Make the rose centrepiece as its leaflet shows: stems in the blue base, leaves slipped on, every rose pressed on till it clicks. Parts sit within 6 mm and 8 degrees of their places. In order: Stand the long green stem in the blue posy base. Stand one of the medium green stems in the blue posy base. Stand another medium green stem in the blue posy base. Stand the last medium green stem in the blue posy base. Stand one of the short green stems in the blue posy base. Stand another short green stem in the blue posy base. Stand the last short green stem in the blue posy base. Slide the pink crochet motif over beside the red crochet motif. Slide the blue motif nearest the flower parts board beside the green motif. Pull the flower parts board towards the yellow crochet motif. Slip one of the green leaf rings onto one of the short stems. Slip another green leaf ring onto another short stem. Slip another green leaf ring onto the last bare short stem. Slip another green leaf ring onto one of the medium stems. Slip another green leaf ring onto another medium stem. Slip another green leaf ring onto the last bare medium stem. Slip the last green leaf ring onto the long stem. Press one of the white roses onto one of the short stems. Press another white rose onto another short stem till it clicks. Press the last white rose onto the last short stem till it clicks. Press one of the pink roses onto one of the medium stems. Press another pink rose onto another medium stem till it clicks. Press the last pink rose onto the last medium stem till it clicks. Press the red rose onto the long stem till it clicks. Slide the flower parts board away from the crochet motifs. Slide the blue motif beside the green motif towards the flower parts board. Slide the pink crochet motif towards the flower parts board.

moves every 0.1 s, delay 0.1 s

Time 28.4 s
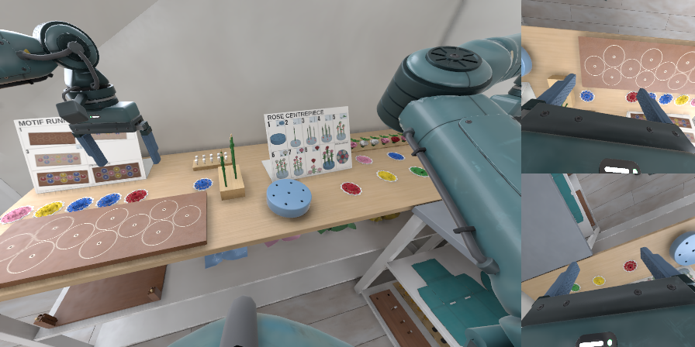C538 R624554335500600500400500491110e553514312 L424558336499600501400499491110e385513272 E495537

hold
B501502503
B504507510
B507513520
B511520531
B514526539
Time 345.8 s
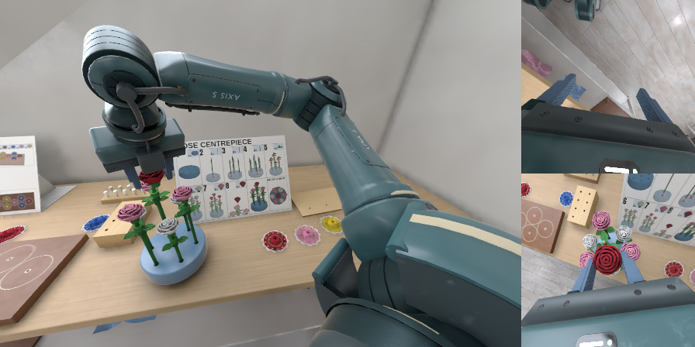C530 R445548327468587537577501564045e527514342 L387575229499600500427500432110e389533154 E457530

R487502512
R489502511
R492502509
R495502505
R496502503
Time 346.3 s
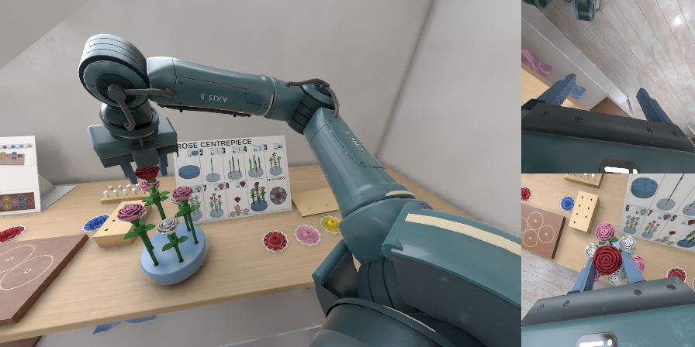C530 R440549332468587537577501564045e524516342 L387575229499600500427500432110e389533154 E457530

R498502501
R500503500
R500504500
R500505500
R500504500
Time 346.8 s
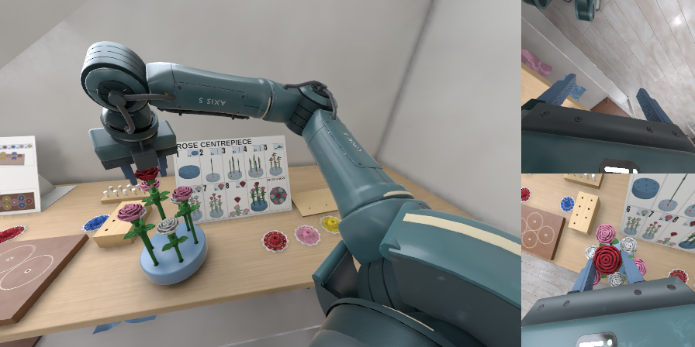C530 R439550332468587537576501564045e524516342 L387575229499600500427500432110e389533154 E457530

R500503500
hold
hold
hold
hold
R500503500
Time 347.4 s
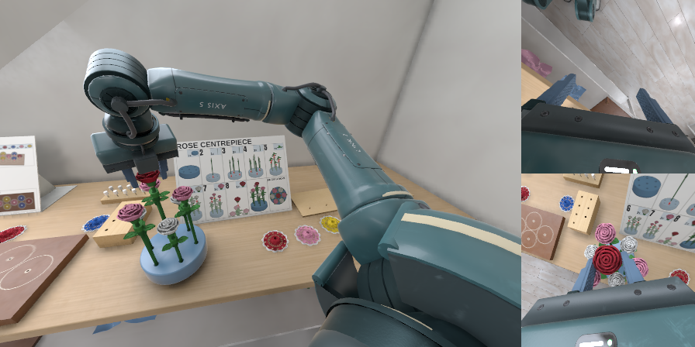C530 R439552332468587537576501564045e524517342 L387575229499600500427500432110e389533154 E457530

R500507500
R500509500
R501510500500500499500
R501514501
R500517501
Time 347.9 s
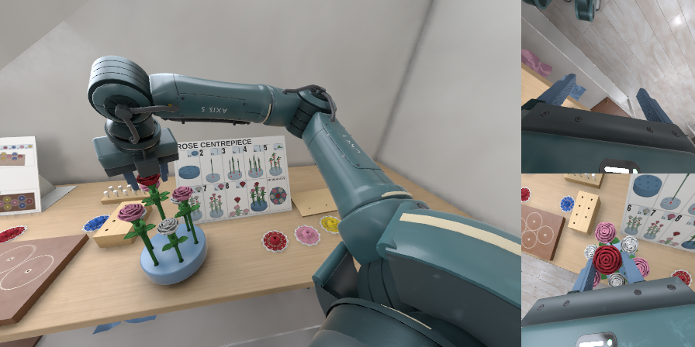C530 R439553332467586538576501564045e524518343 L387575229499600500427500432110e389533154 E457530

R500517501
R500518502
hold
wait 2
R501512502
R501506502
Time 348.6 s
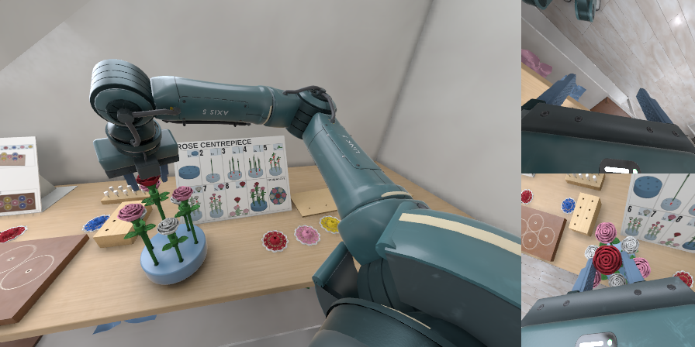C530 R439553332466585539576501564045e524518343 L387576229499600500427500432110e389533155 E457530

R500503502
R501501501499501497510
R501500501500501498504
R500498500500500499508
R502494498
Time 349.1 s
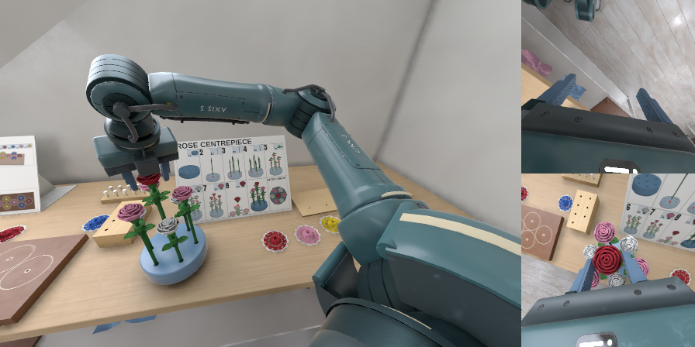C530 R439553332468587537577501564053e524518343 L387575229499600500427500432110e389533154 E457530

R504489495500500500507
R507481491
R510474488500500500508e504484494
R513471484
R514472482
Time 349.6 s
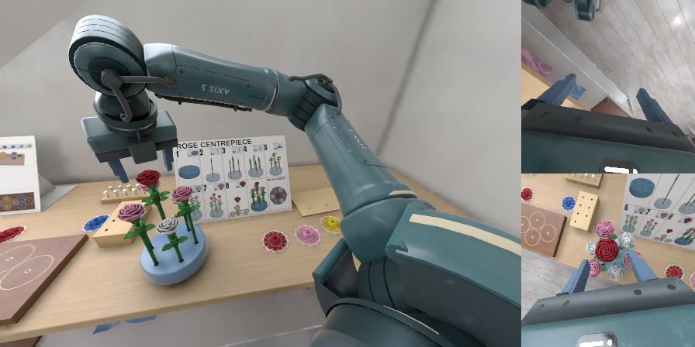C530 R443543328468587537577501564068e525513341 L387575229499600500427500432110e389533154 E457530

R513479483
R512486485
R510494488
R507498491
R504500495
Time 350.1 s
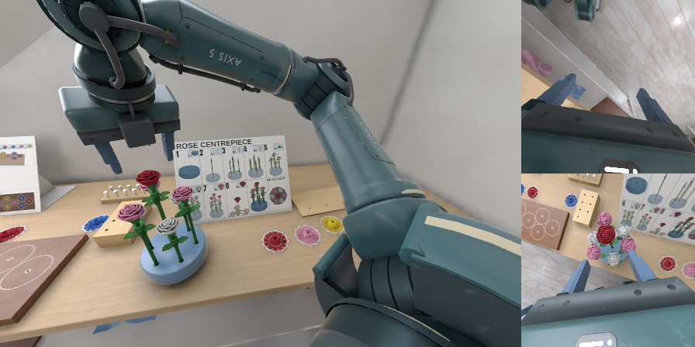C530 R449535320468587537577501564068e527508339 L387576229499600500427500432110e389533154 E457530

R502500497
hold
hold
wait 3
R506504504500500500504
R513507508500499500509
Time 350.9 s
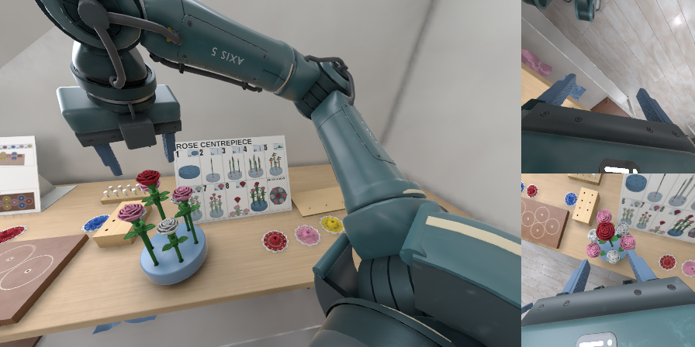C530 R450535319468587537577501564068e528508339 L387576229499600500427500432110e389533154 E457530

R522512514
R529517520501500500508
R537521525501502500500
R543524528501503500507e553524506
R546525529500503501500e556528501
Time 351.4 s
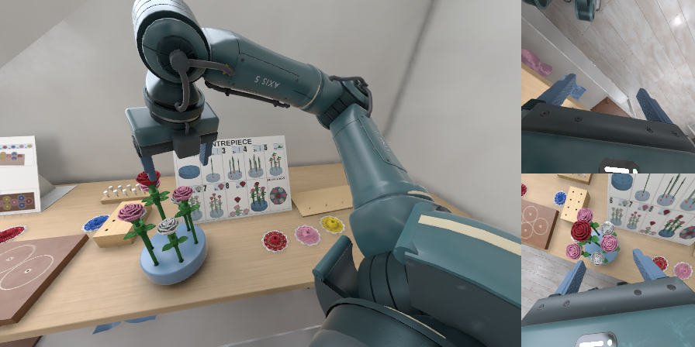C530 R463542328468587538577500564086e543515343 L387576229499600500427500432110e389533154 E457530

R546525530500503501508e558531496
R546525530501504500500e556530490
R546525530501504500507
R545525529501504500500
R546526529501504500500
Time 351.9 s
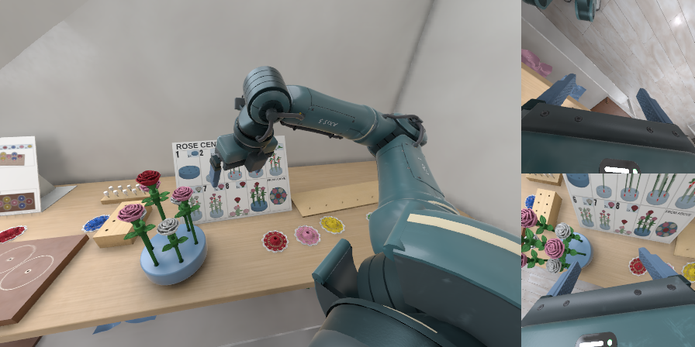C530 R488556344469586541581501559108e574532340 L387576229499600500427500432110e389533154 E457530

R546526528501504500500
R546526528501505500500
R546527527501506500500
R547527526501506500500e532520460
R547527525501506501500e527520460
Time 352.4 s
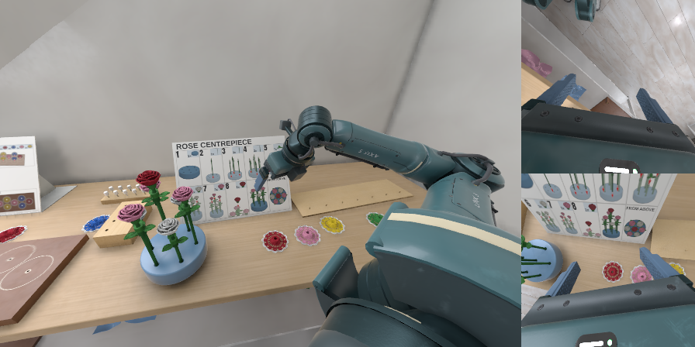C530 R512571359472585545585500552108e598546321 L387576229499600500427500432110e389533154 E457530

R546527525501507501500
R547528525501507500500
R547528524501507500500
R547528524501507500500e511506473
R547528524501507500500e507506479
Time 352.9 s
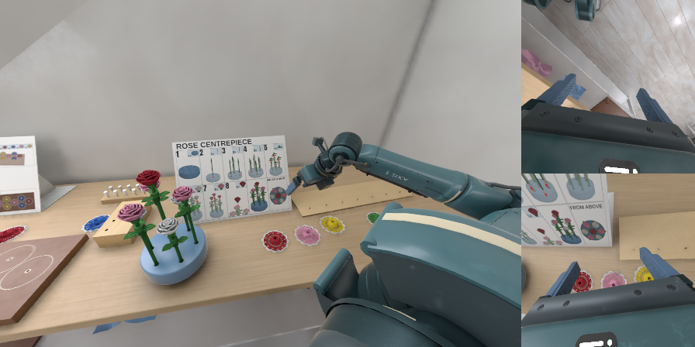C530 R540587374478584550592500540108e611553299 L387576229499600500427500432110e389533154 E457530

R547528524501506500500e506506481
R547527524501506501500e503505487
R544525523501506501500e502503492
R539523520501506500500e501502496
R531518516501505499500e500502499
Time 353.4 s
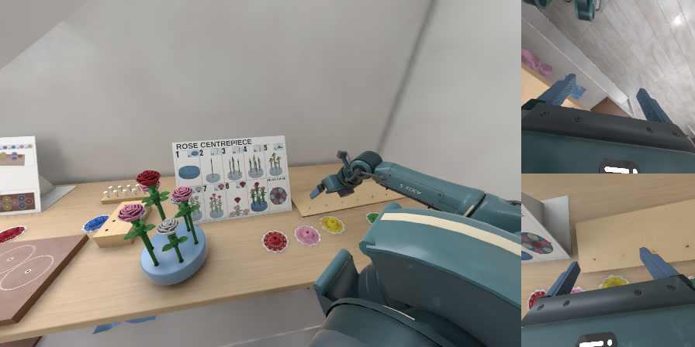C530 R563600386482583553595501531108e613555293 L387576229499600500427500432110e389533154 E457530

R523513512501504500500
R516509509
R511506506500501500500
R506504503500501500500
R503502502
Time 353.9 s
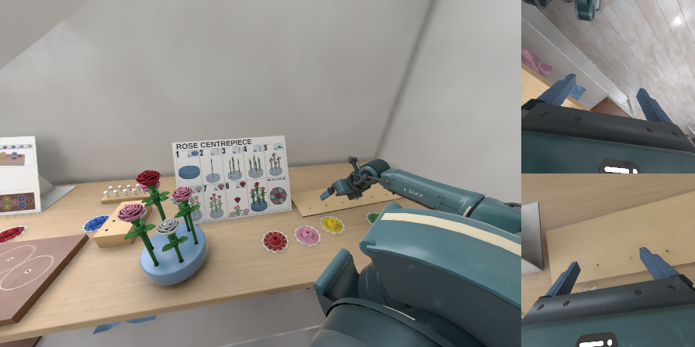C530 R575607392485582555597501525108e612556293 L387576229499600500427500432110e389533154 E457530

R501501501
hold
R500500500
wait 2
R500503500
R500507500
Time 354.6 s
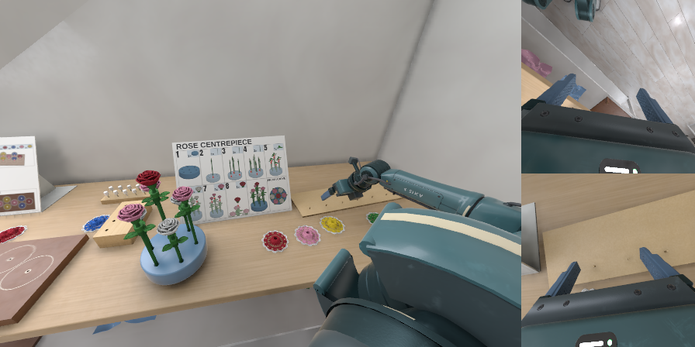C530 R576608393486582555597500524108e612556294 L387576229499600500427500432110e389533154 E457530

R500512500
R500515500
R500514500e499504501
R500512500
R500508500
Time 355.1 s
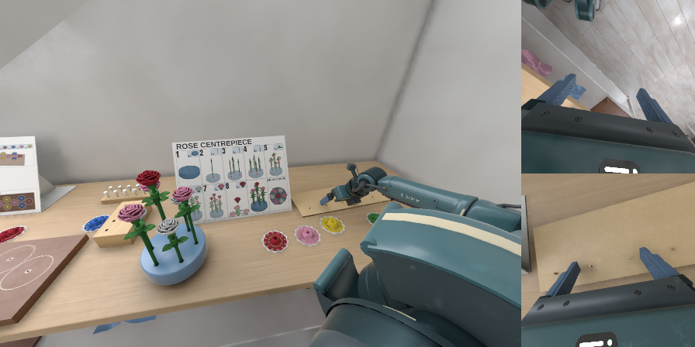C530 R576615393486582555597500524108e612557294 L387576229499600500427500432110e389533154 E457530

R500506500
R500507499
R500510499
R500513499
R501515500
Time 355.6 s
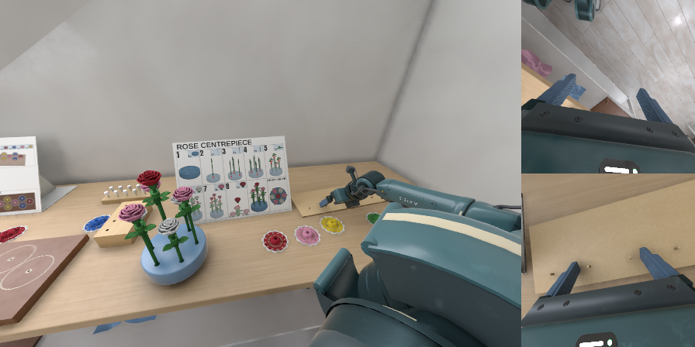C530 R576617393486581557597500524108e612557295 L387576229499600500427500432110e389533155 E457530

R502515506
R503515513
R505515521
R506515525
R507515526e490499524
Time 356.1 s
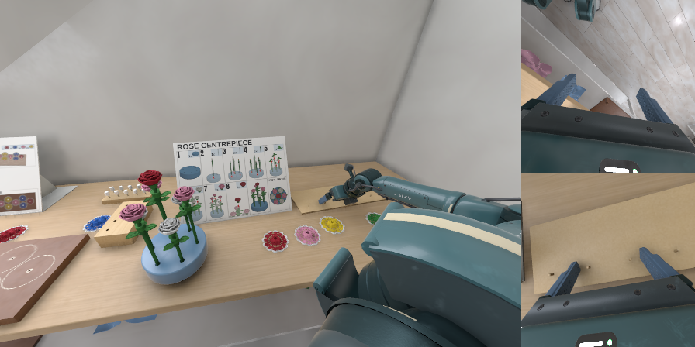C530 R577617400486581557597499525108e611556300 L387576229499600500427500432110e390533155 E457530

R507516527e489499524
R508516527e488497524
R508516527
R508516527
R507516526
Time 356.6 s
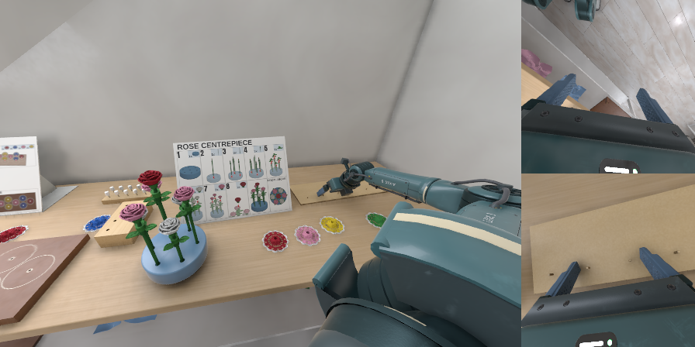C530 R579617415486581556597500525107e604553314 L387576229499600501427500432110e390533155 E457530

R508516526
R508516526
R508516526
R508516525
R508516524498501500500e471492528 Le499500500
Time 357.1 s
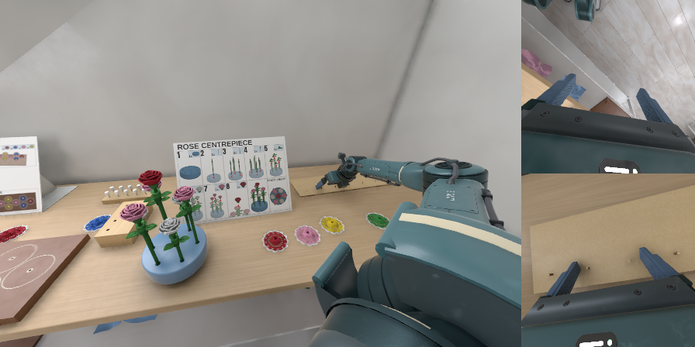C530 R581617427486581556597500525107e596549325 L387576229500600501427500432110e390533155 E457530

R507515522e470499525
R505515516e475505518
R503516512
R502516508
R501516505
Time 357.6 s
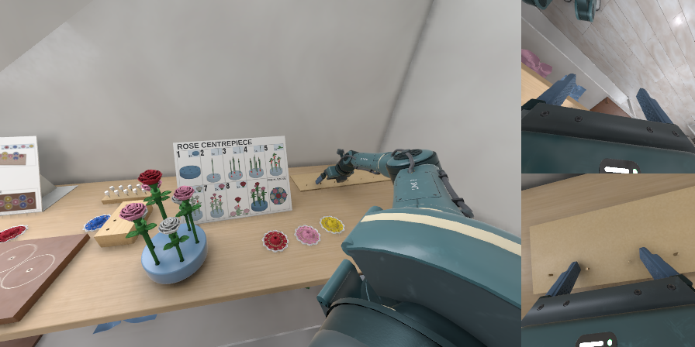C530 R584616437487581557597499523107e583547337 L387576229500600501427500432110e390533155 E457530

hold
hold
R500512500
R499508500
R499505500
R499501499
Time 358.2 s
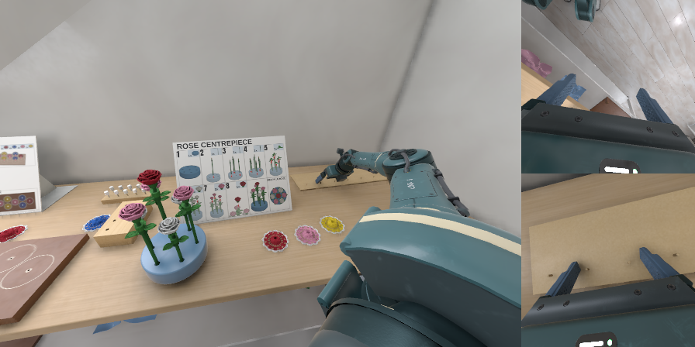C530 R584616437487582556597499523108e583547336 L387576229499600500427500432110e389533155 E457530

R499495499
R500486499499499501487
R504474495499497500500
R510468488498495499468
R521472474496488499500
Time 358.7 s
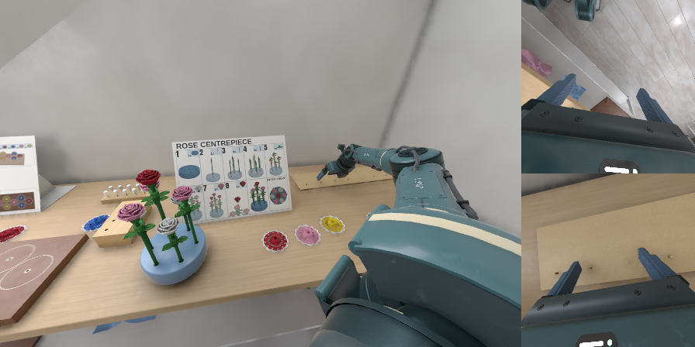C530 R584610435486583554597500526098e586545333 L387575229499600500427500432110e389533154 E457530

R531479463495480499466
R536484457496475498500
R537485455496474498479
R538488454496478497500e517502481
R538492453496484497500e517504478
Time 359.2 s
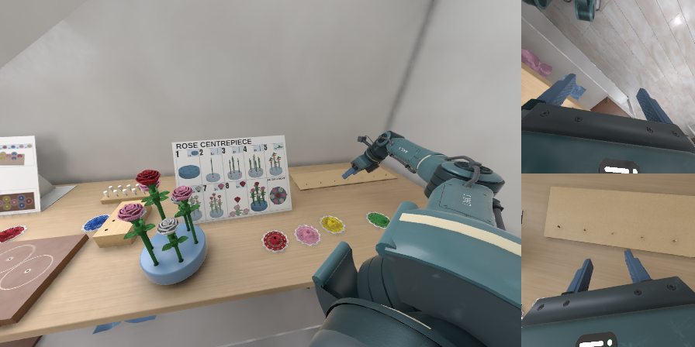C530 R602597414471587539579500561050e600549319 L387575229499600500427500432110e389533154 E457530

R538499453495493497500
R538505454496502497500
R539510454496509497500
R537513455496512497500
R534515459496512498500e513507465
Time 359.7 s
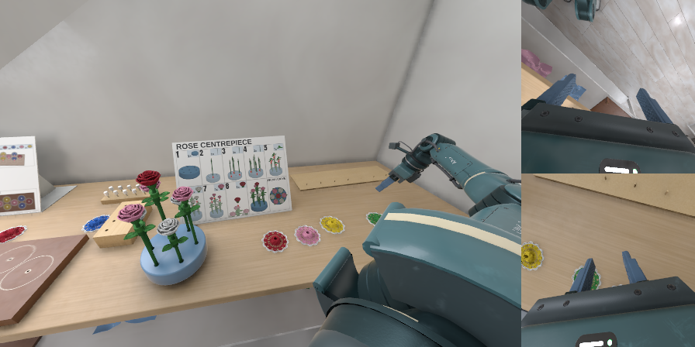C530 R623599389476592532579500561050e611552299 L387576229499600500427500432110e389533154 E457530

R530515464496510498500e509506472
R524513471497506498500e506504479
R518509478498503499500e504502487
R512506485e502503492
R509505490499500500500
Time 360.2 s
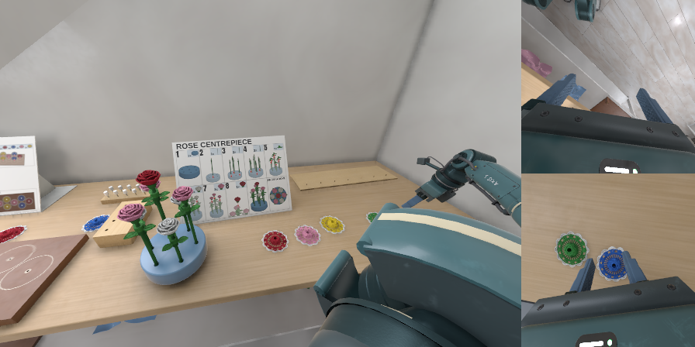C530 R637605373483594530586500550050e614555289 L387576229499600500427500432110e389533154 E457530

R505503494499499499500
R503502496
R502501498
hold
hold
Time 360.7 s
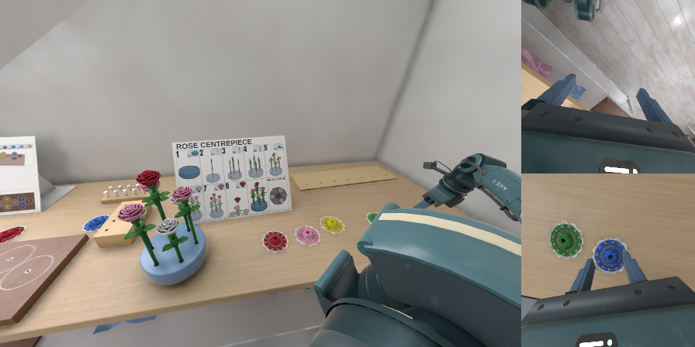C530 R639606371483594529586500551050e614555288 L387576229499600500427500432110e389533154 E457530

hold
hold
R499504501
R499508502
R499512502
R500515502
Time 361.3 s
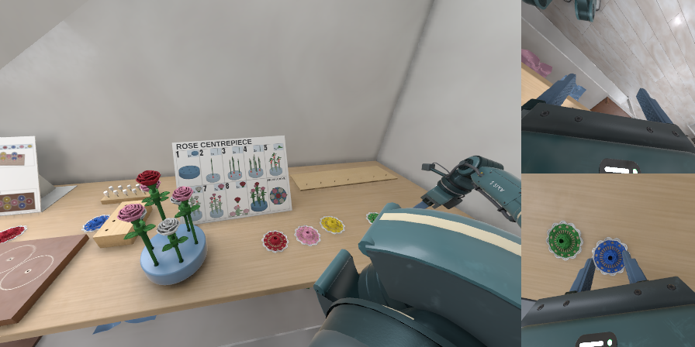C530 R638608371483594529586500551050e614555288 L387576229499600500427500432110e389533154 E457530

R500517501
R500516500
R500513500
R500509500
R500506500
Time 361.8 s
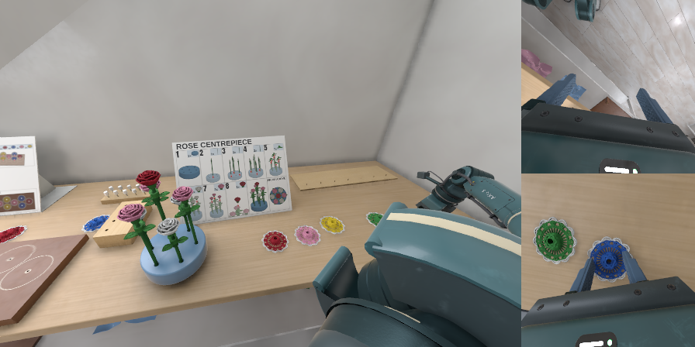C530 R638617371483594529586500551050e613558289 L387576229499600500427500432110e389533154 E457530

R500503500
hold
hold
R500500500500500500465
hold
hold
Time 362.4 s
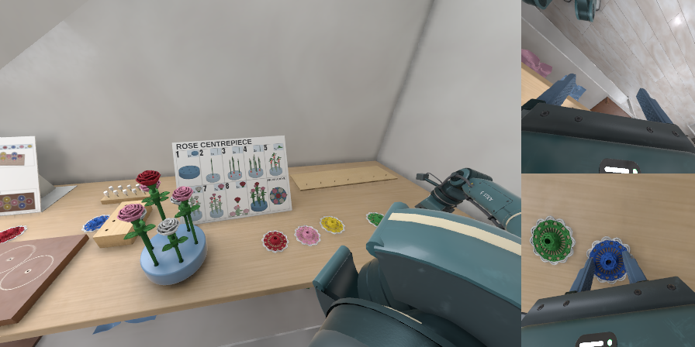C530 R638618371483594529586500551042e613559289 L387576229499600500427500432110e389533154 E457530

hold
hold
hold
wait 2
R497498506
R494496514
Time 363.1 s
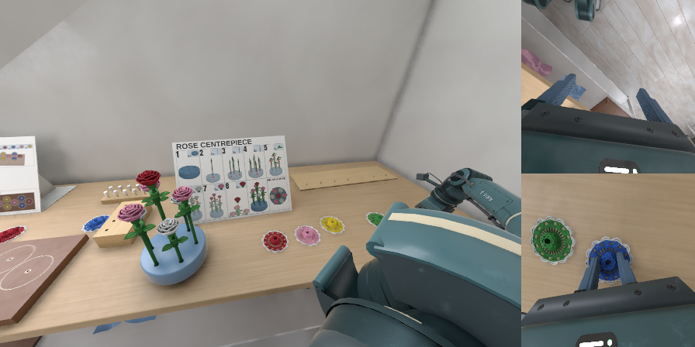C530 R638618372483594529586500551031e613558290 L387576229499600500427500432110e389533154 E457530

R489495525
R485495533
R480496537e489498535
R477498537e487498534
R473499535500500500500e486496529
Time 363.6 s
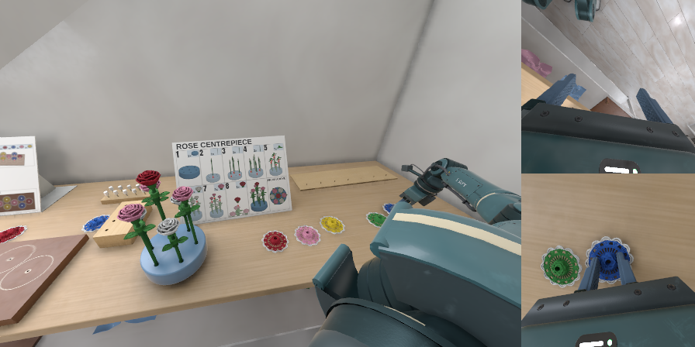C530 R632615385483594529586500551031e609557302 L387576229499600500427500432110e389533154 E457530

R470500532e487494526
R468501529e488494522
R467502526e488495518
R471502522
R477503517
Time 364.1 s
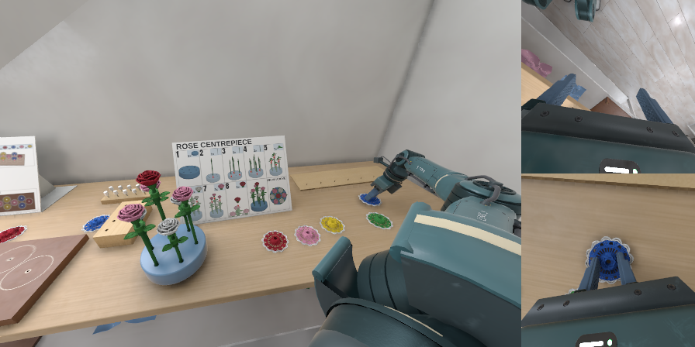C530 R613617403483594529586500551031e601554317 L387576229499600500427499432110e389533154 E457530

R484503511
R489502508
R494502505
R497502503
R499502501
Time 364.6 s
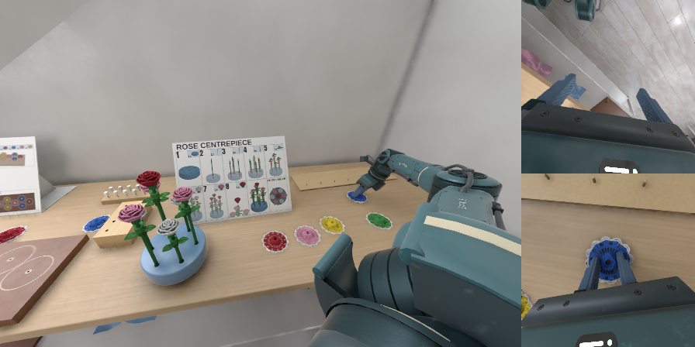C530 R607618408483594529586500551031e598551321 L387576229499600500427500432110e389533154 E457530

hold
hold
R500500500500500500510
R500500500500500500507
hold
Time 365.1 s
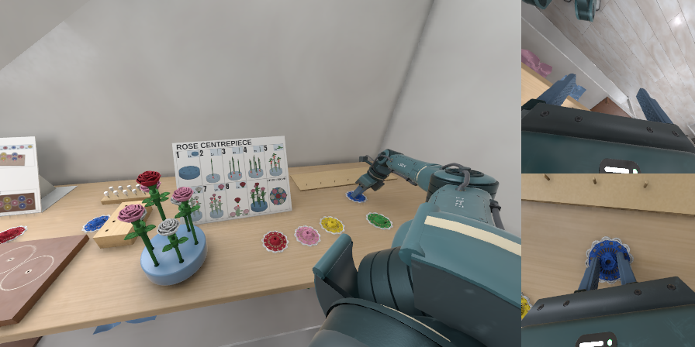C530 R607618408483594529586500551039e598551322 L387576229499600500427500432110e389533154 E457530

hold
R500499499500500500512
R499493499
R499484500
R499472499
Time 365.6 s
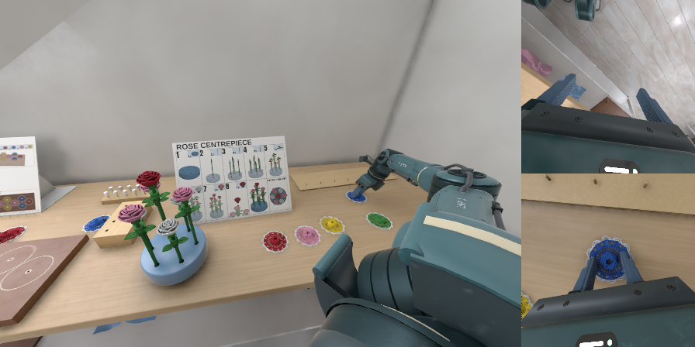C530 R606617408483594529586500551048e598552321 L387576229499600500427500432110e389533154 E457530

R495464496500498500500
R479468484500493500500
R463477471499488500500
R456484463500485500500
R452487461500484500500
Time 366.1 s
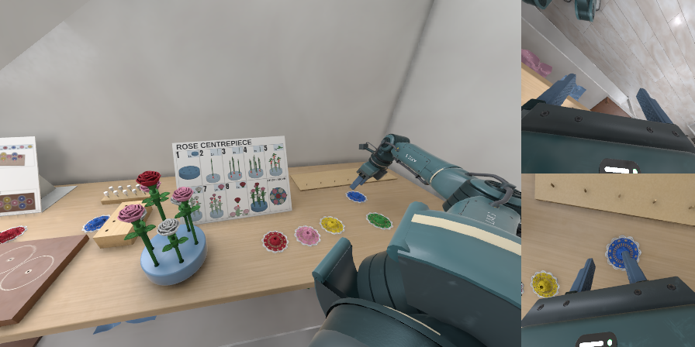C530 R596601400480594527579500561050e606555309 L387576229499600500427499432110e389533154 E457530

R451490461499483500500e510509477
R450494461499483501500e507509482
R450499461499483501500e505508485
R450503461499483501500e504506487
R450509461499483501500e503504490
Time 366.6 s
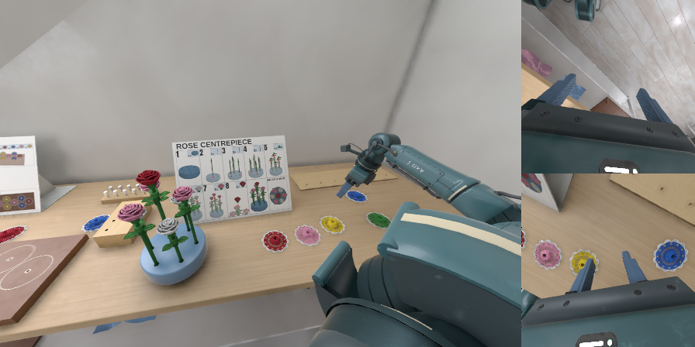C530 R570597379473594520557499582050e610559299 L387576229499600500427500432110e389533154 E457530

R451514461499484501500e502503492
R454516463499485501500e501503495
R459516467499486501500e500501499
R467514473499489501500e500499501
R474510479499491501500e499499503
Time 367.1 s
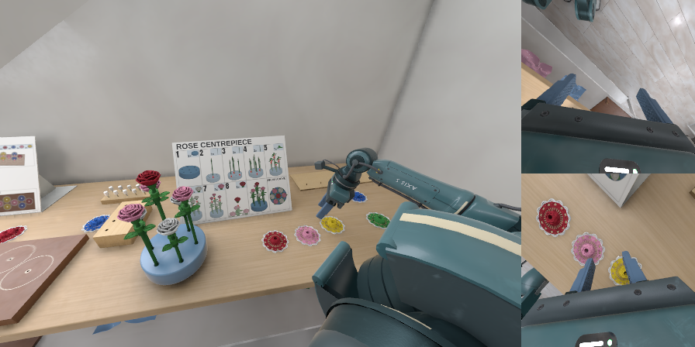C530 R547603360469594512533499594050e611559296 L387576229499600500427499432110e389533154 E457530

R482507485499494501500
R488504491499496501500
R493503494499497500500
R495502497
hold
